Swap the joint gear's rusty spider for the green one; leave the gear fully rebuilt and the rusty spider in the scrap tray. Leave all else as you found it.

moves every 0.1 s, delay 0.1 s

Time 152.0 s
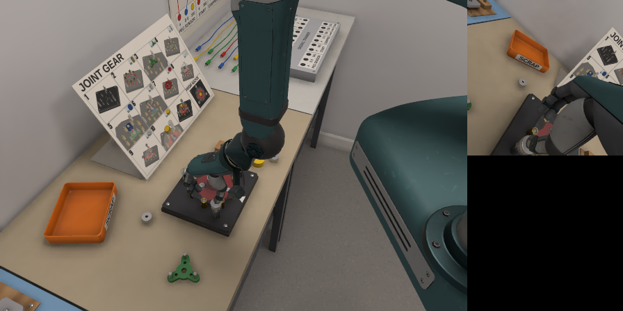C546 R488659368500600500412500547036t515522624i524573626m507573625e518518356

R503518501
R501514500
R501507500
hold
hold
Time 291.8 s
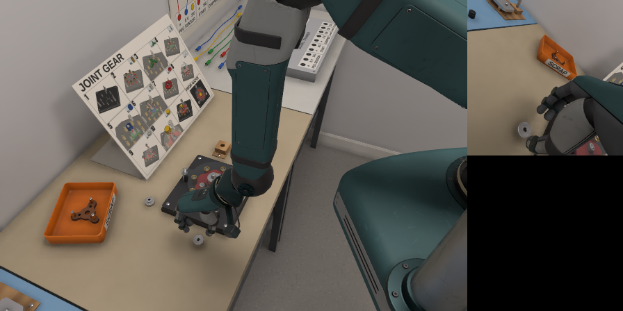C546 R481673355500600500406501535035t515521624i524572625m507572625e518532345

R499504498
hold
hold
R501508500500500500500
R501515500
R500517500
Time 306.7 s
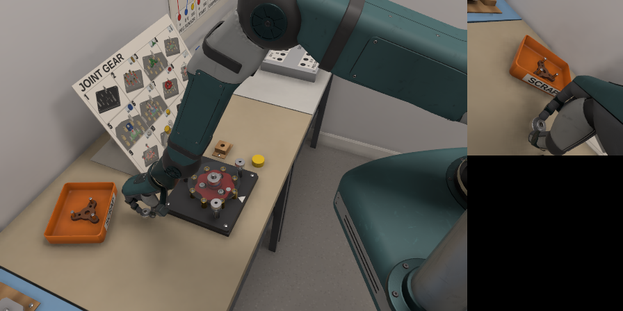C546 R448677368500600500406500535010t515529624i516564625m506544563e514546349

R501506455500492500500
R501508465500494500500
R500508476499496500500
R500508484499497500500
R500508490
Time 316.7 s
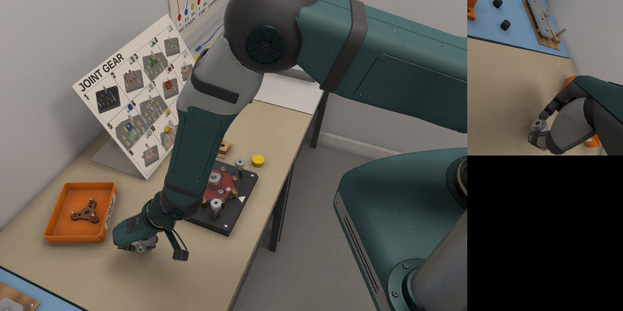C546 R449679348498597523400500490011t515528624i515564626m507545563e510545335

R502501498511486502500
R501501498512487503500
R502501498512487504500
R502501498512488505500
R502501498512488506500
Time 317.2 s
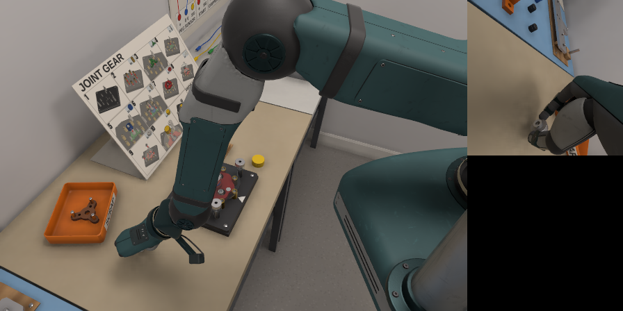C546 R449680347485590541406500466011t515528624i515564626m507545563e509547334

R502502498512489507500
R503502499513489507500
R503502499513490507500
R502502499513491508500
R503504499513491509500
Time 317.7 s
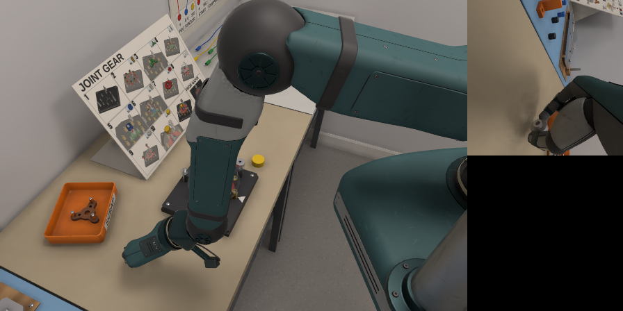C546 R449680347466576556415500448011t515528624i515564626m507545563e508551333

R502503499512493509500
R502502500507496506500t500507498i501493498
Rt500506498
R500500500501499501500
hold
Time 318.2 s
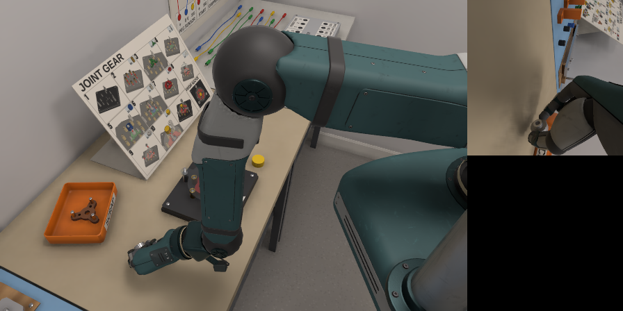C546 R450681347452562563420500439011t515528624i515564625m507545563e507557332

R500500500500500500500
hold
R500501500
R500502500
R500503500
R501503500
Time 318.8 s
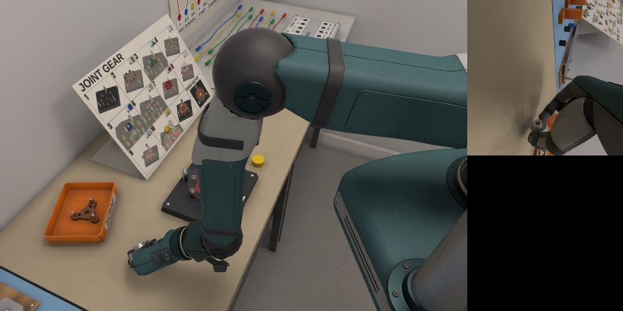C546 R449681347452561563421500439011t515528624i515564625m507545563e506558332

R501503500
hold
R500501499
R501501499
R501500499
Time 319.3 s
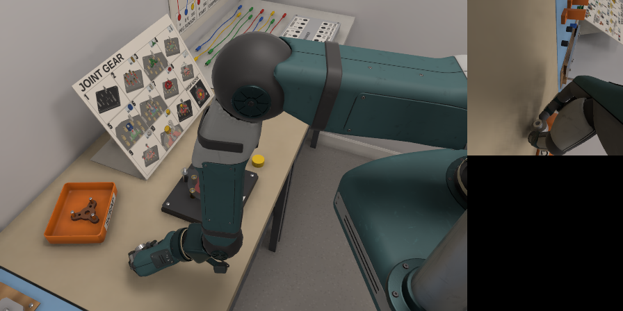C546 R450682347452561563421500439011t515528624i515564625m507545563e506559332

hold
hold
hold
Rt501503499i501497499
R501500499t500501500i500499500
R502500498t500498500i500502500
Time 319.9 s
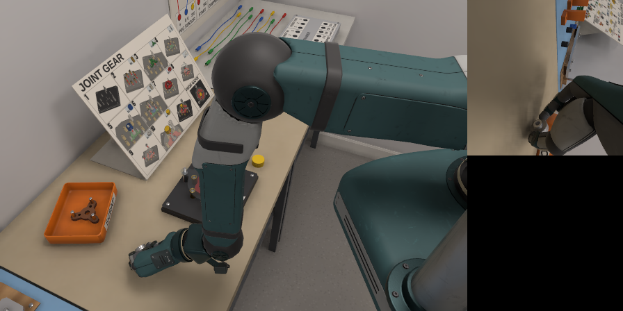C546 R450682347452561563421500439011t515528624i515564625m507545563e506559332

Rt500496500i500504500
R501499499500500500500t500493500i500507500m500500502
R501499499t500495500m500499506
R501498499t500498500m500500506
Rm500500506
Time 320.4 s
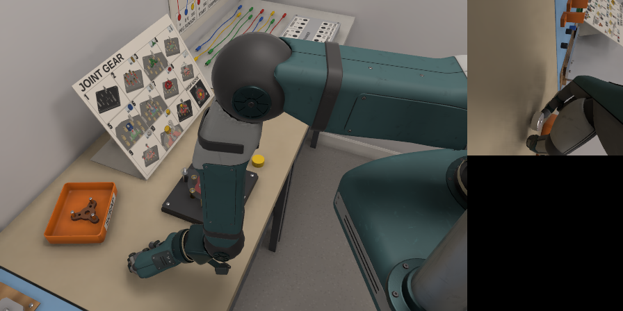C546 R450682346452561562421500439021t515522624i515571625m507544566e506559331

Rm500499505
R500499500m499499504
hold
hold
R500497501495503496500m500500501
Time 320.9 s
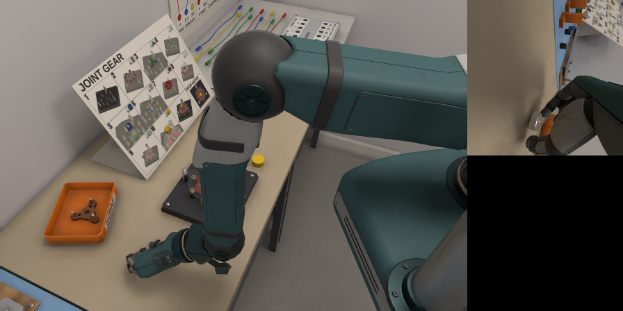C546 R450682346452561562421500439021t515522624i515572626m506543573e506558331

R500493501490506492500
R499490500488508491500
R499491500488508491500
R499492500488509492500
R499492501487510493500
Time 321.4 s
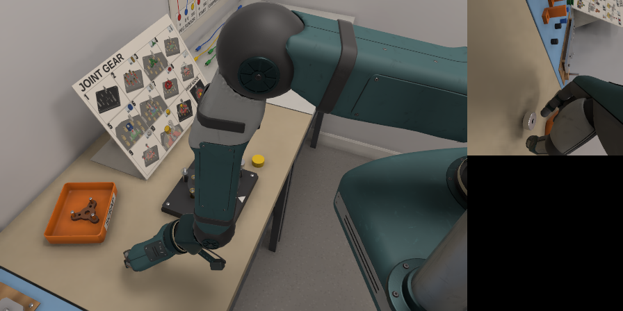C546 R451679346465576556415500447021t515522624i515573626m506543574e508550332

R499492501487511493500
R499493501488511494500
R499494501488512495500
R499494501488512495500
R500495501488512496500
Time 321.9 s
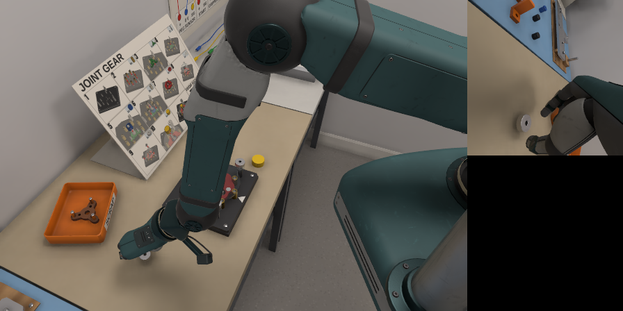C546 R451676346484590542406500465021t515522624i515573626m506543574e510543333

R500495501489513497500
R500496501489513497500
R500498501489513498500
R500499501489514499500
R500499501489514499500
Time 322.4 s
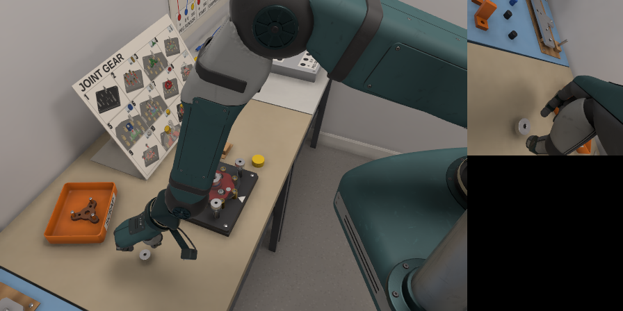C546 R451674345497597524401500488021t515522624i515573626m506543574e511540334

R501499501490514500500
R501500501490514500500
R502501501490514501500
R502501501491513501500
R502501501494509501500
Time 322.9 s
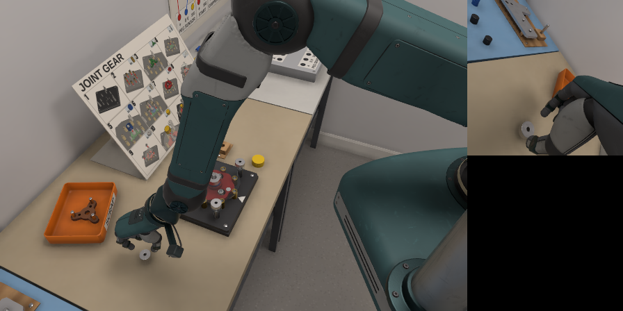C546 R452674345501600505401500514021t515522624i515573626m506543574e512540335

hold
R500500500
hold
hold
Rt500496501i500505501m500500504
Rt500486502i501515502m499502520
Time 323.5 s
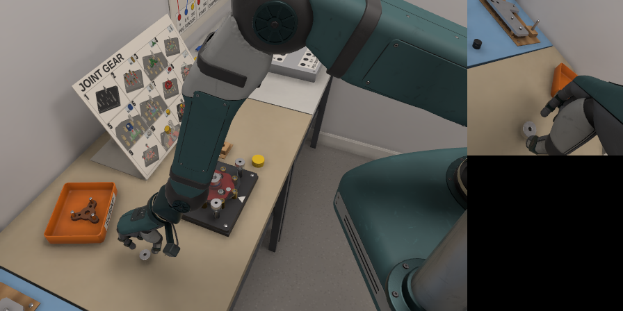C546 R452675345500600500402500521021t515521624i515573626m506543574e512540336

Rt500475501i504522501m498523542
Rt500472498i506522498m499555544
Rt500480497i505517497m500553528
Ri505511497m502539507
Ri503505499m502517500
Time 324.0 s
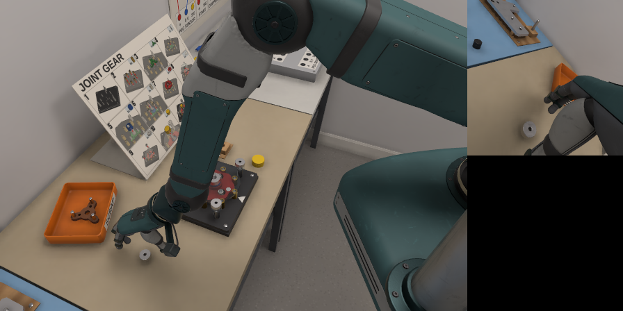C546 R452675345500600500402500521094t515490624i521603625m505595626e512540336

hold
Rt500505501i501492501m500493500
R500502500t500511501i500488501m500489500
R500504500t500515501i500487500m500489500
Rt500513500i500489500m500489500
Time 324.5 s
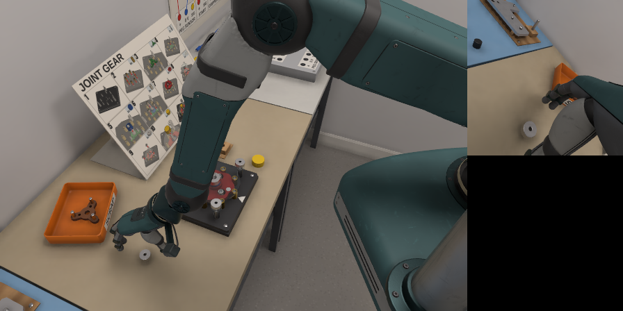C546 R452675345500600500402500521084t515496624i524595625m506596626e512540336

Rt500511500i500488500m500488500
Rt500512500i500488500m500488500
Rt500512500i500488500m500488500
Rt500511500i500494500m500489500
Rt500508500i500495500m500494500
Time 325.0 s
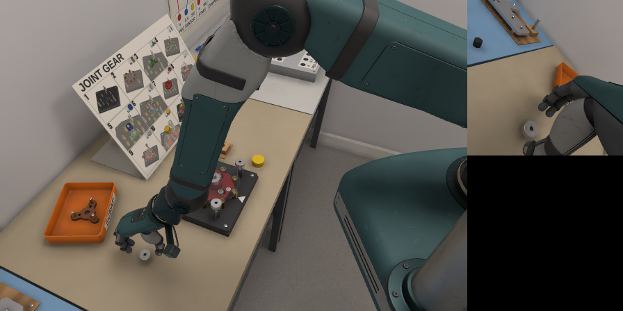C546 R452676345500600500402500521047t515515624i524577625m506578626e512541336

Rt500502500i500496500m500496500
Rt500499500i500499500
Rt500501500i500499500
Rt501505499i500497499m500497499
R500503499t500502500i500499500m500500499
R500510499m500501500
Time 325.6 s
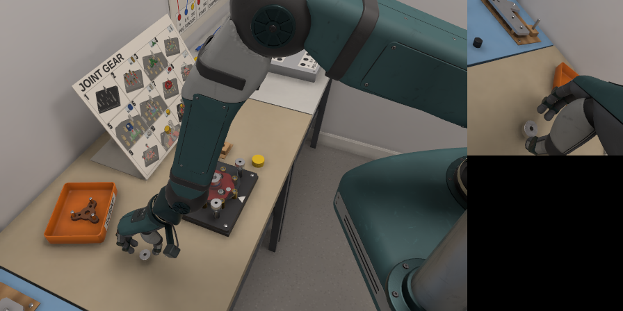C546 R452676345500600500402500521036t515521624i524572625m506572625e512541336

R500515499
R499514500
R500511500
hold
hold
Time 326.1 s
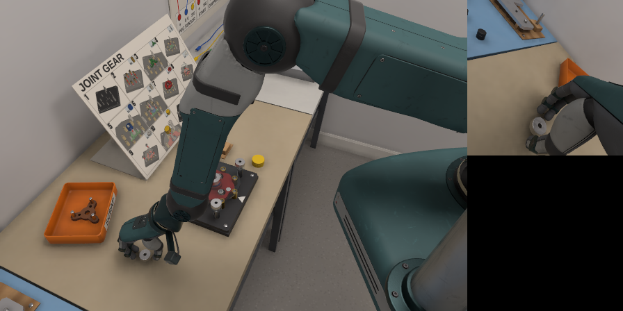C546 R452682345500600500402500521036t515521624i524572625m506572625e510546336

hold
R500500500
Rt500510500i500490500m500490500
Rt500503500i500499500m500499500
Rt500502500i500497500m500498500
Rt500505500i500494500m500495500
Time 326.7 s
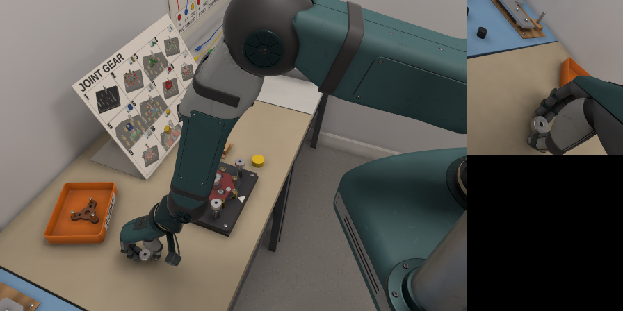C546 R452682345500600500402500521025t515527625i524567626m506567626e510547336

Rt500505500i500494500m500495500
Rt500505500i500495500m500494500
Rt500503499i500498499m500499499
Rt501508497i499496498m500497498
Rt501512496i499495498m500495497
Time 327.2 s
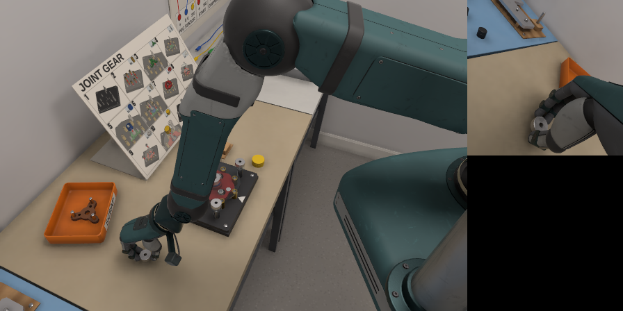C546 R452682345500600500402500521020t515528625i524563626m506564626e510547336

hold
R500497500t501511497
R500490500i499494498
R501482503
R505474512500502500500
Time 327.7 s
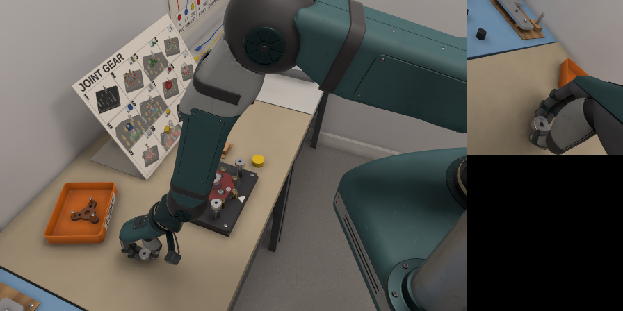C546 R452681345500600500402500521018t515530624i524563625m506564625e510545336

R508469523500505500500
R512469535500508500500
R515473543500509499500
R517478548500510499500
R517482550500511500500
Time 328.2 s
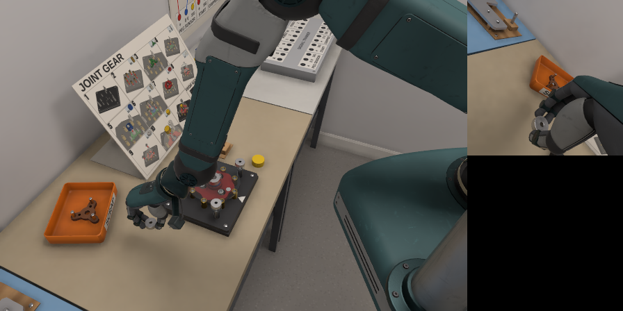C546 R456666358500600500405500531018t515530624i524563625m506564625e517532342

R518486551500511500500
R518489552500511500500
R519493553500511500500
R518496550500510500500
R515501542500508500500
